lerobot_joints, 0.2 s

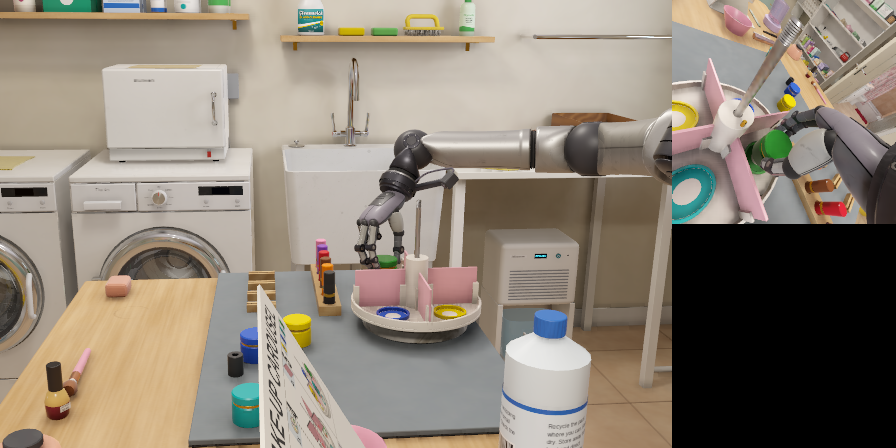R joints 118 111 64 72 -63 -72 -55, 307 -562 107, -3 17 -98, 97 26 1, 38, tips 13 13 104, 20 63 105, 6 64 105, -8 36 47. Torso joints 833. Base. Camera 835 512 486, -37 -89 -26, -93 38 1
{"j1.pos": 118.3, "j2.pos": 111.5, "j3.pos": 63.8, "j4.pos": 71.9, "j5.pos": -63.1, "j6.pos": -72.1, "j7.pos": -55.4, "grip.pos": 47, "thumb_x.pos": 12.7, "thumb_y.pos": 13.3, "thumb_z.pos": 104.5, "index_x.pos": 20.4, "index_y.pos": 63.2, "index_z.pos": 105.3, "middle_x.pos": 5.6, "middle_y.pos": 64.2, "middle_z.pos": 105.4, "ring_x.pos": -8.3, "ring_y.pos": 35.7, "ring_z.pos": 47.3, "t1.pos": 832.6, "forward.pos": 0.0, "left.pos": 0.0, "turn_left.pos": 0.0}

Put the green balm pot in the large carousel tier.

{"j1.pos": 118.2, "j2.pos": 111.7, "j3.pos": 61.7, "j4.pos": 72.0, "j5.pos": -62.6, "j6.pos": -70.1, "j7.pos": -56.2, "grip.pos": 28, "thumb_x.pos": 13.8, "thumb_y.pos": 24.9, "thumb_z.pos": 102.8, "index_x.pos": 18.9, "index_y.pos": 57.0, "index_z.pos": 104.4, "middle_x.pos": 5.5, "middle_y.pos": 57.9, "middle_z.pos": 104.1, "ring_x.pos": -8.3, "ring_y.pos": 35.7, "ring_z.pos": 47.2, "t1.pos": 832.6, "forward.pos": 0.0, "left.pos": 0.0, "turn_left.pos": 0.0}
